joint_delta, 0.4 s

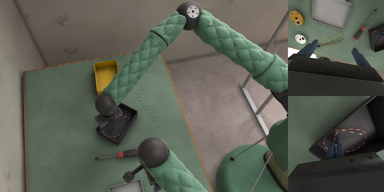R joints -56 133 44 88 114 -71 104, 858 -421 846, 0 1 -100, -97 -25 0, 5. L joints 109 14 -88 82 -73 98 -111, 795 -110 1051, 0 0 -100, 0 -100 0, 110. Torso joints 462. Camera 918 102 1978, -20 -47 -86, -93 36 2

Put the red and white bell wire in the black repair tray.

R497500500499495506490495
